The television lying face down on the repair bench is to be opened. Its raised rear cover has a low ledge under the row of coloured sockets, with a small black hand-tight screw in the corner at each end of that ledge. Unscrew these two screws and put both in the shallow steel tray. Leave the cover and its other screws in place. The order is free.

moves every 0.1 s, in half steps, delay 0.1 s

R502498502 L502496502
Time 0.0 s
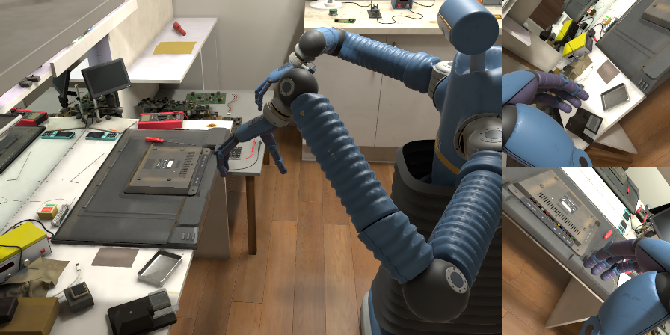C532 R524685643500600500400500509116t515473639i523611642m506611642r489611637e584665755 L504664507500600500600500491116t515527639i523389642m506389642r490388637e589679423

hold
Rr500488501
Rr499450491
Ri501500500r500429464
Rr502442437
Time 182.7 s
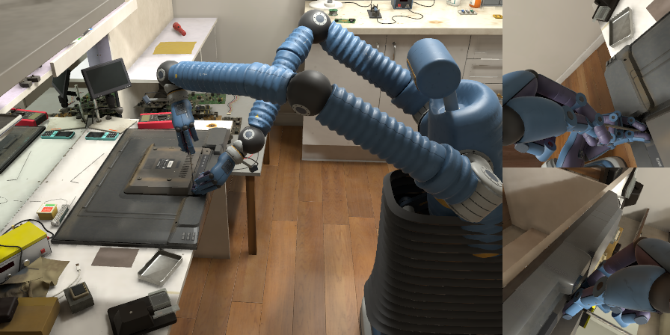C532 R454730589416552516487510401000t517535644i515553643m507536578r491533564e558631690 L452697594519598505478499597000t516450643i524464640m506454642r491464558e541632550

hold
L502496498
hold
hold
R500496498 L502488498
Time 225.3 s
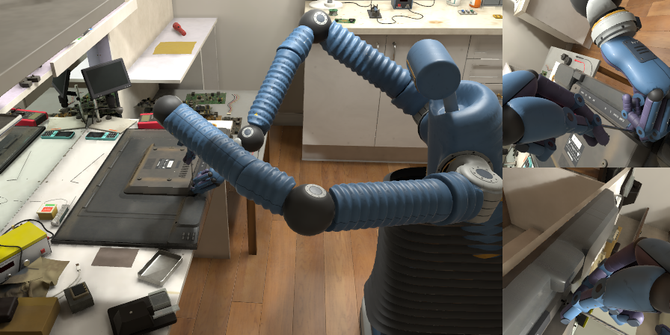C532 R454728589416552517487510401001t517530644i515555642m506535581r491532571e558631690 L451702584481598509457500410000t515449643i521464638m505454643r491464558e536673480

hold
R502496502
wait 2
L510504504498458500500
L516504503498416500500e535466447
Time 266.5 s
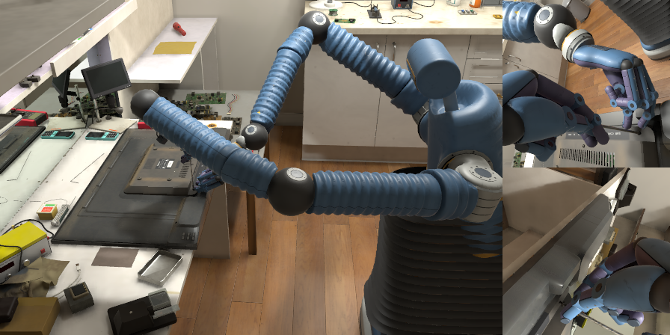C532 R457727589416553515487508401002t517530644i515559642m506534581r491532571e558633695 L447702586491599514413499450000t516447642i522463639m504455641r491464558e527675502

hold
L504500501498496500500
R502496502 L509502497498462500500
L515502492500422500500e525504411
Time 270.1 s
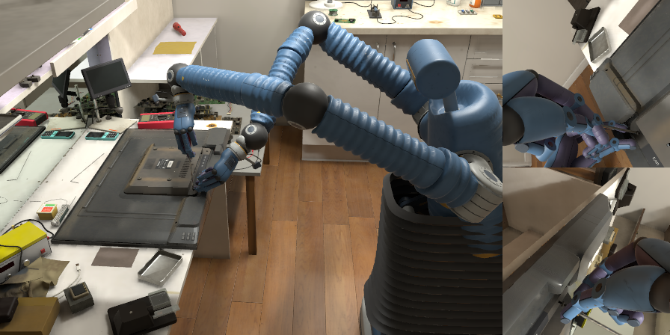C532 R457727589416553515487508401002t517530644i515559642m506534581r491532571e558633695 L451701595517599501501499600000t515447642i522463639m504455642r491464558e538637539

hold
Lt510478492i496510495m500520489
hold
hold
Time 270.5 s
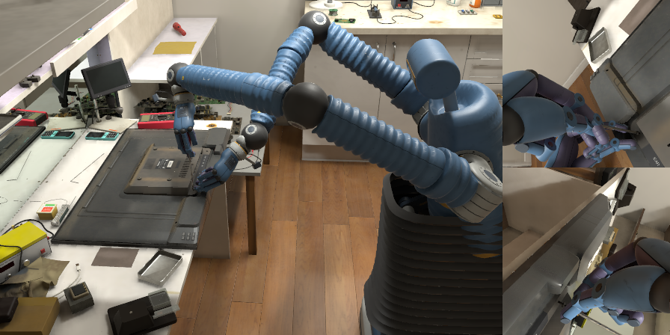C532 R457727589416553515487508401002t517530644i515559642m506534581r491532571e558633695 L452701595517599501501499600000t517447642i524463639m505455642r491464558e538637538

R496500499t498499499i500498500 Lt507478492i494509496m499521488
R490504500i500499500
R488506500t499503499i501495498m500500499r500500498
R490506500t499497499i500496500m500500501r500499500 Li497512494
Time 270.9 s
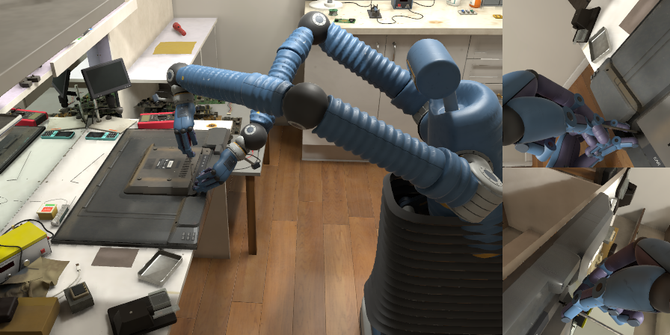C532 R455728589416553515487508401000t517532644i515558642m506534581r491532571e557634695 L451701595517599501501499600000t515446642i521462639m505454642r491464558e538637539

R492506501m500500501r500500501
R496506499r500500501
R498504500
Rt498495499
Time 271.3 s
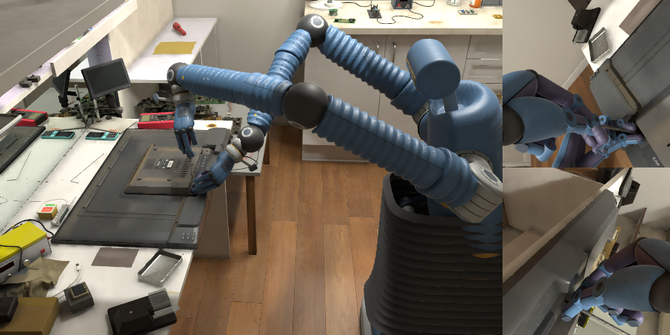C532 R454730589416553515487508401000t517532644i515555643m506534581r491531571e556636695 L451701595516599501501499600000t515446642i521462639m505454642r491464558e538636539

R502500500
Rt497494499
hold
Rt497494499
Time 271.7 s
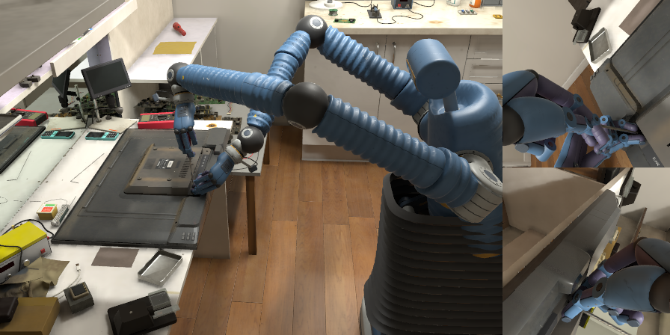C532 R454730589416553515487508401000t516531644i515554643m506534581r491531571e556637695 L451701595516599501501499600000t515446642i521462639m505454642r491464558e538636539

Rt499496499
Rt499497499
hold
R500498498502500498500t499503499i500496500
R501500496506500499500t499505499i500494500
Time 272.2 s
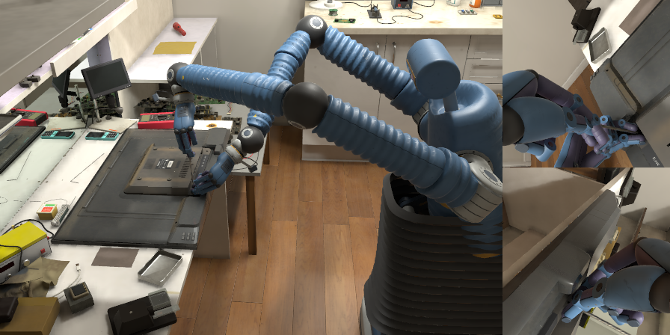C532 R454730589416553515487508401000t516532644i515554643m506534581r491531571e556636694 L451701595516599501501499600000t515446642i521462639m505454642r491464558e538637539

R501500496508500499500t499500499i500494499
Rt498502500i500497498m500500499
Rt499504500i501496498m500500497r500501497
R502498500m501500496r500500496
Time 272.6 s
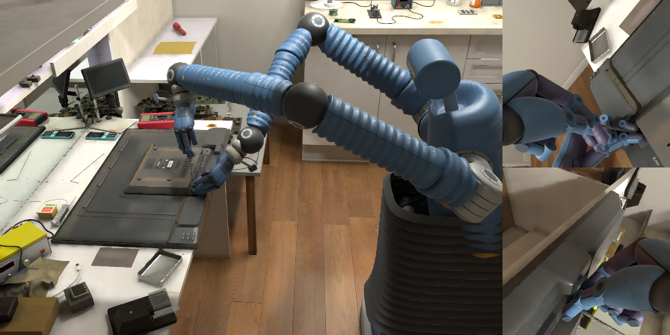C532 R454730589417553517487512402000t516532644i515551642m506535581r491531571e556633691 L451701595516599501501499600000t515446642i521462639m505454642r491464558e538637539

R502498500m501500496r500500496
Ri500497499m500500496r500501497
hold
hold
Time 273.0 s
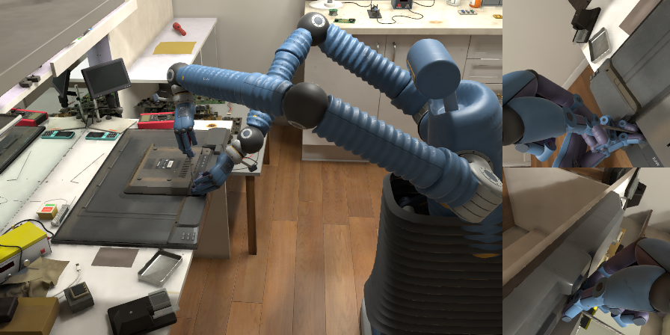C532 R454730589417553517487512402000t516532644i515551642m506535578r491533565e556633691 L451701595516599501501499600000t515446642i521462639m505454642r491464558e538637539

Rm500500496
hold
hold
Lt511479492
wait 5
L502494500
R500496500
L504492499
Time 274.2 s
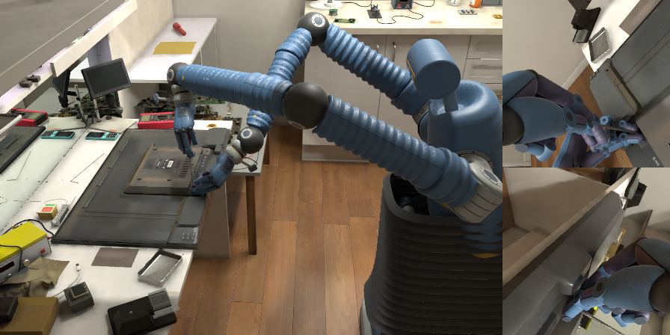C532 R454730589417553517487512402000t516532644i515551642m506535577r491533565e556633691 L451701595516599501501499600000t515446642i521463639m505454642r491464558e538636539

R502494500
L506494499
L506494499
R500494500
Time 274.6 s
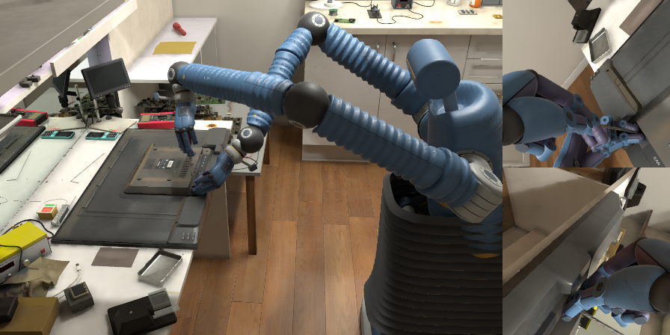C532 R454730589417553517487512402000t516533644i515551643m506535577r491533565e557633691 L452700595516599501501498600000t515446642i521463639m505454642r491464558e538636538

L502494498
L502494498
R502496498 L502492500
L502490500
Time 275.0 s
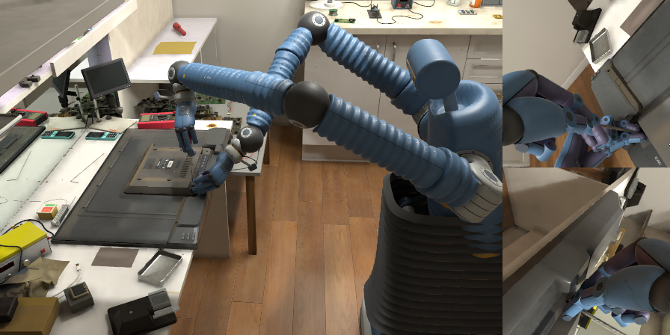C532 R454730589417553517487512402000t516533644i515551642m506535577r491533565e557633691 L452699595516599501501498600000t515446642i521463639m505454642r491464558e539635538

L502488498
L502488498
hold
hold
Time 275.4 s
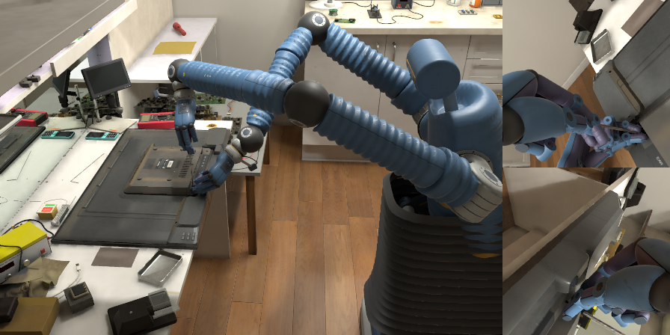C532 R454730589417553517487512402000t516533644i515550642m506535577r491533565e557633691 L452698595516599501501498600000t515446642i521463639m505454642r491464558e539635538

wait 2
R502496500
hold
R502494500
hold
R502492500t498504499 Lt512479492m500522487
hold
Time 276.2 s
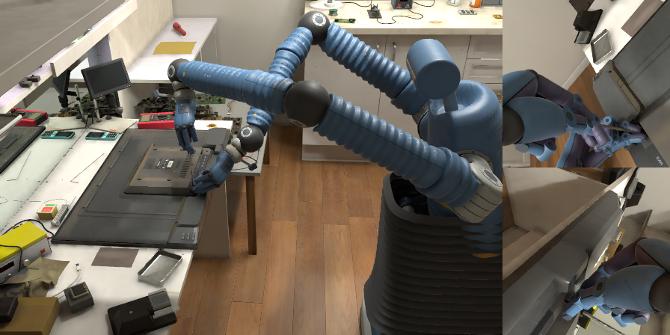C532 R454729589417553517487512402000t516534644i515550642m506535577r491533565e557632691 L452698595516599501501498600000t515446642i521463639m505454642r491464558e539635538

Rt499503500i501497499
R500496498t499503500i500496499
hold
Ri500497499
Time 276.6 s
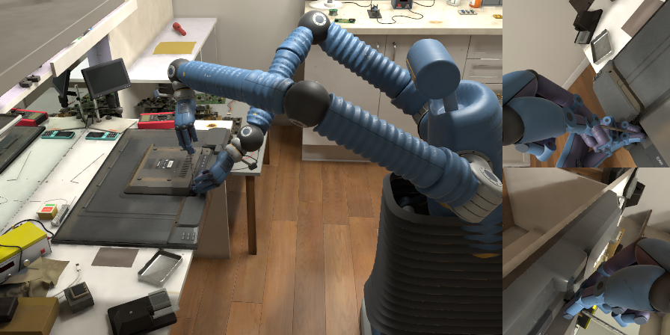C532 R454729589417553517487512402000t516535644i515549642m506535577r491533565e557632691 L452698595516599501501498600000t514447642i521463639m504454642r491464558e539635538

hold
Rt499502500i501498499
Rt499496501i500504500m500499500r500499502
Rt499490501i500509500m500500502r500499505
Rt498489500i499511500m500500503r500499505
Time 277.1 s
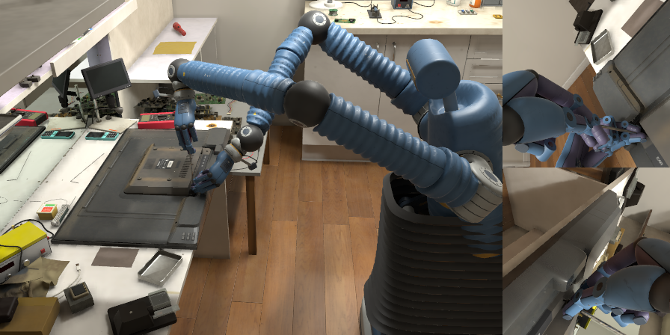C532 R453729589417553517487512402000t517532644i515552642m506534578r491532568e557632691 L452698595516599501501498600000t514447642i521463639m504454642r491464558e539635538

Rt498491500
hold
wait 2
R502496500
R504494503t499498499m500501501
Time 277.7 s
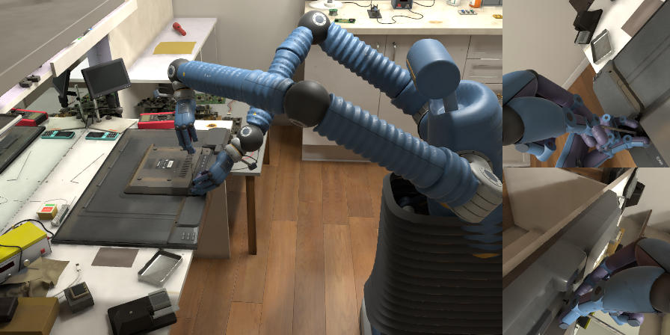C532 R453729589417553517487512402008t516525644i515560642m506534580r491532570e557632691 L452698595516599501501498600000t514447642i521463639m504454642r491464558e539635538

hold
hold
Rt499497499
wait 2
Rt499496499i500499500 L504502499
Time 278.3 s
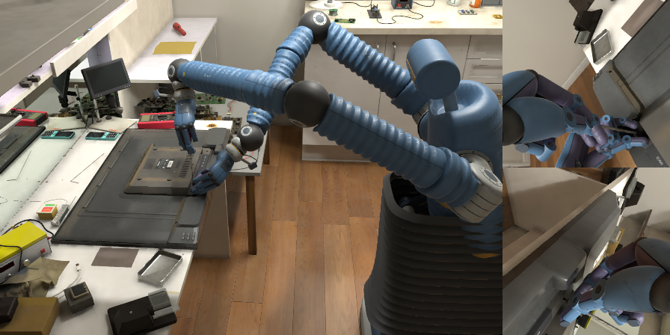C532 R454729589417553517487512402005t516527644i515561642m506534581r491532570e558632691 L452698595516599501501498600000t514447642i521463639m504454642r491464558e539635538

L506506499
Rm500501501 L506508499
L504506499
L502502498
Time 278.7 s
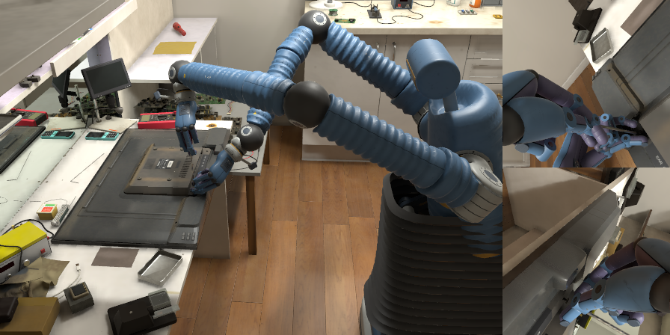C532 R454729589417553517487512402005t516527644i515560642m506534581r491532570e558632691 L453700595516599501501498600000t514447642i521463639m504454642r491464558e538635537

L502500500
L502498500
Rt499495498
hold
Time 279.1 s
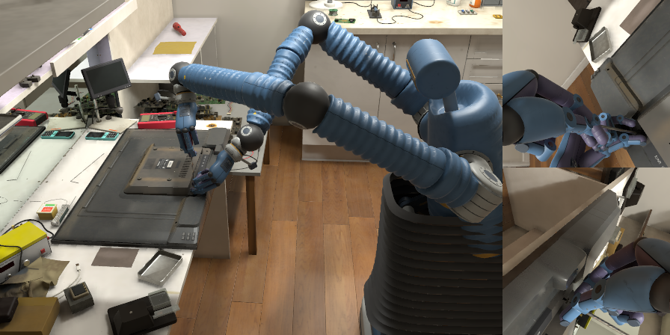C532 R454728589417553517487512402003t517529644i515560642m506534581r491532570e558632691 L453701595516599501501498600000t514447642i521463639m504454642r491464558e538636537

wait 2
L500496498
L498496498
L500498498t514479492
L502500498
L502500500
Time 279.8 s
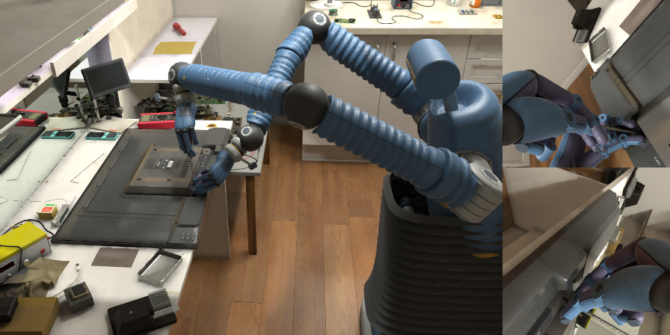C532 R454729589417553517487512402003t517529644i515560642m506534581r491532570e558632691 L452701595516599501501498600000t514447642i521463639m504454642r491464558e538636537

L502500500500498500500
Rm500500501 L500500500500494500500
L500500498500490500500
L500500498500486500500
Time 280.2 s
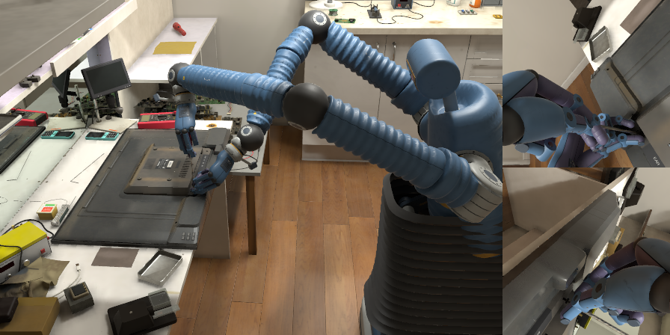C532 R454728589417553517487512402003t517529644i515560642m506534581r491532570e557632691 L452701595516599502498499600000t514447642i521463639m504454642r491464558e538637538

L500502498500486500500e491518519
hold
L502502500500496500500
hold
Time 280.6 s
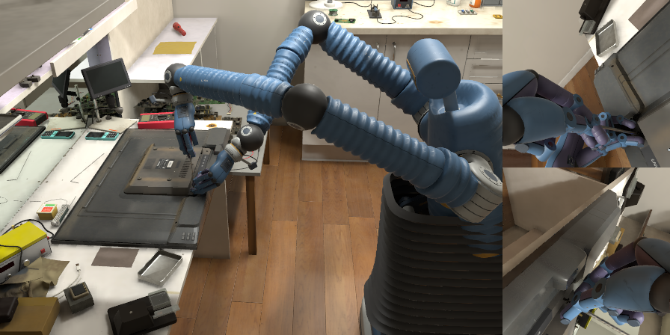C532 R454728590417553517487512402003t517529644i515560642m506534581r491532570e557632691 L452701595515599503491499600000t514447642i521463639m504455642r491464558e537638539

hold
L502500500
L504496501502502500500
L504494501502506500500
L506494499500518500500
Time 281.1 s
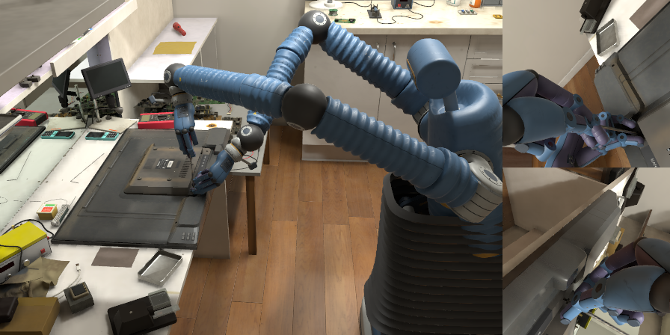C532 R454729589417553517487512402003t517529644i515560642m506534581r491532570e557632691 L451701595516599503491498600000t514447642i521463639m504454642r491464558e537638539

R502494500 L512494502500548500500
L520494501500578502500e517468458
L523494498500592502500e522462441
L523494496500596500500e522468429
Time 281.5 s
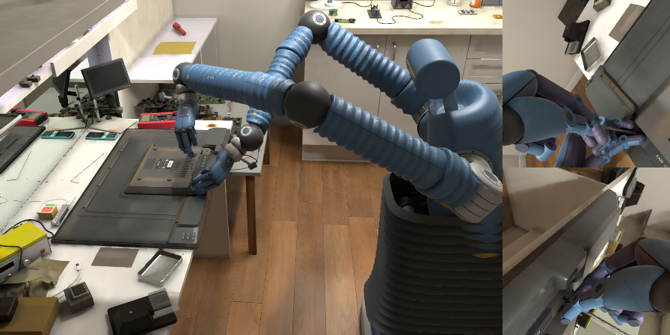C532 R454728590417553517487512402003t517529644i515560642m506534581r491532570e558631691 L454701595515599496530499595000t514447642i521463639m504454642r491464558e542630530

L520496491500596500500e518482414
L518498489502596500500e516494405
L514498486502596500500e515504397
L512494486502594500500e513514399
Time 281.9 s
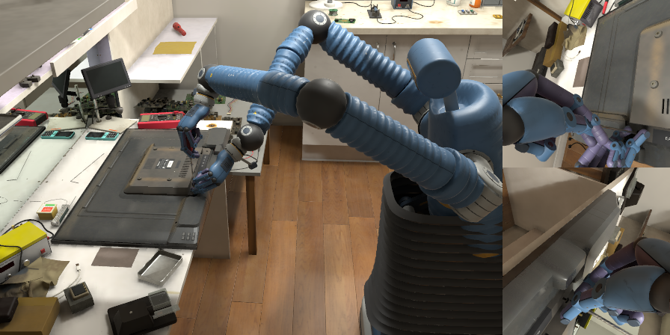C532 R454729590417553517487512402003t517529644i515560642m506534581r491532570e557632691 L457701593510599487584499554000t514447642i521463639m504454642r491464558e547626511

L510496488502574502500
L508498491502550502500
L503500496500524500500
hold
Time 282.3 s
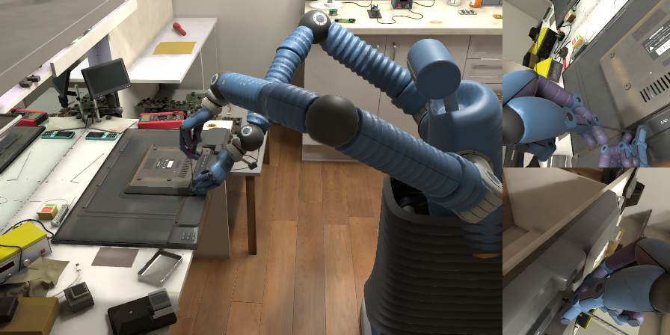C532 R454728589417553517487512402003t517529644i515560642m506534581r491532570e558632691 L458701590502599484600500509000t514447642i521463639m504454642r491464558e549629497

L501500504502492498500
L501500504502482500500
L501500506500466500500e488496547
L498498510500450500500
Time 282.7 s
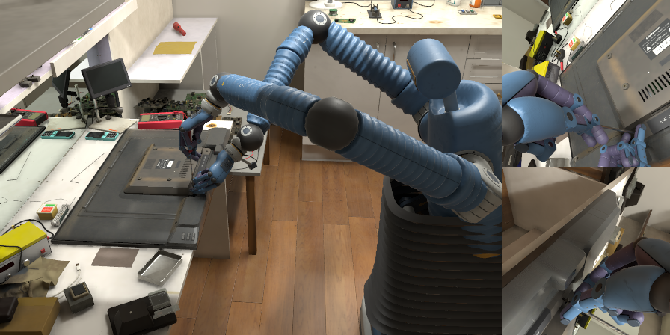C532 R454728589417553517487512402003t517529644i515560642m506534581r491532570e558632691 L458702590503599485599499516000t514447642i521463639m504454642r491464558e548628501

L496498513500438500500
L494498513500434500500e478504585
L492500511498430498500e477508589
R502496500 L490500509498428498500e475516587
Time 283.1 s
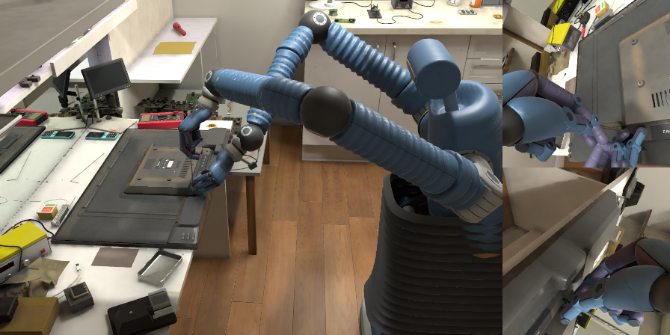C532 R454728589417553517487512402003t517529644i515560642m506534581r491532570e557632691 L457702593509599488582499557000t514447642i521463639m504454642r491464558e546627516

L489500506500428500500e472526583
L489500506500428500500e473534577
L489500504500426498500e471540574
L488500502500426498500
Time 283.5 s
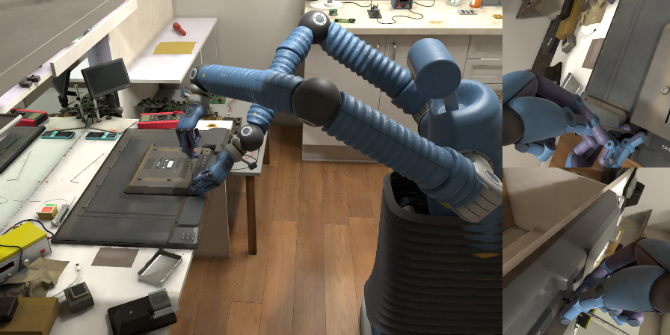C532 R454729589417553517487512402003t517529644i515560642m506534581r491532570e557632691 L454702595514599495543498590000t514447642i521463639m504454642r491464558e541631530

L488500498500428498500
L488500496500434498500
L494500499500456500500t515478492i497511495m500521488
hold
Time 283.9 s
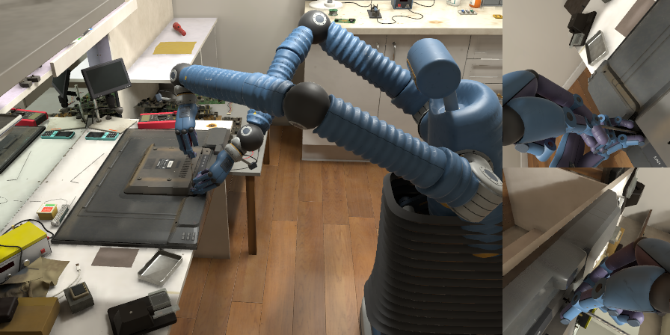C532 R454729590417553517487512402003t517529644i515560642m506534581r491532570e557632691 L452702595516599502496498600000t515447642i521463639m504454642r491464558e537638538

hold
hold
Lt511479492i495510495m499522487
hold
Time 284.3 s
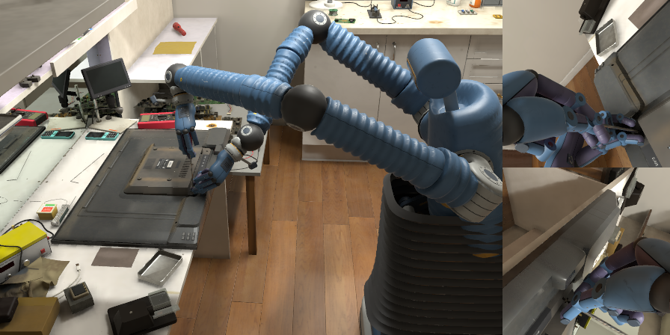C532 R454728590417553517487512402003t517529644i515560642m506534581r491532570e557632691 L452701595516599502492499600000t518446643i523463639m506454642r491464558e537638539

L498500500
L496500499
L496498499t509480492
L496498499
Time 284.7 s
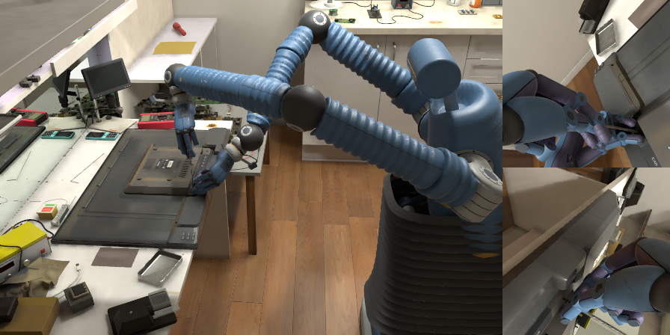C532 R454728589417553517487512402003t517529644i515560642m506534581r491532570e557632691 L452701595517599502492499600000t519446642i524463640m505455642r491464558e537639540

Rt499493499 L496496499
hold
L500494498
Lt508479492
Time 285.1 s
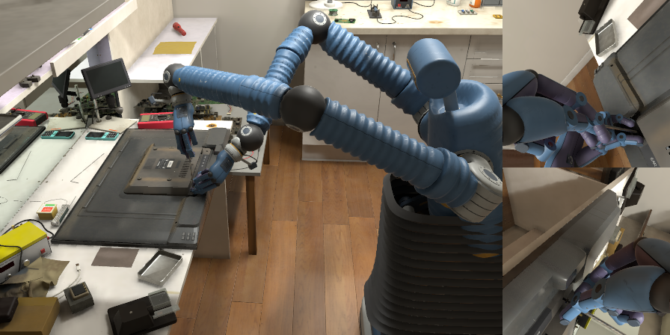C532 R454728589417553517487512402005t517528644i515560642m506534581r491532570e557632691 L451701595517599502491499600000t518446642i524463639m505455642r491464558e536639540

L500492498
Le498504510
hold
hold
